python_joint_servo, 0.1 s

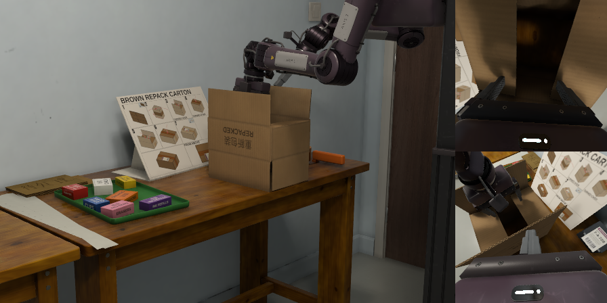R joints 24 42 -39 106 -51 -25 54, 507 -69 301, 40 55 -73, 80 -60 0, 0. L joints 15 2 -21 84 -17 -93 -62, 522 105 209, 12 11 -99, -98 16 -10, 110. Torso joints 926. Base. Camera -506 1778 520, 54 -82 -21, -84 -55 0
right.servo_j([0.419, 0.738, -0.687, 1.858, -0.886, -0.444, 0.951])
right.gripper.move(0.000)
left.servo_j([0.266, 0.034, -0.362, 1.466, -0.303, -1.624, -1.074])
left.gripper.move(0.110)
torso.move(0.926)
base.move(0.000, 0.000, 0.000)

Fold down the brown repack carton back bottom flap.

right.servo_j([0.469, 0.642, -0.740, 1.806, -0.907, -0.555, 0.990])
left.servo_j([0.268, 0.035, -0.364, 1.457, -0.302, -1.620, -1.074])
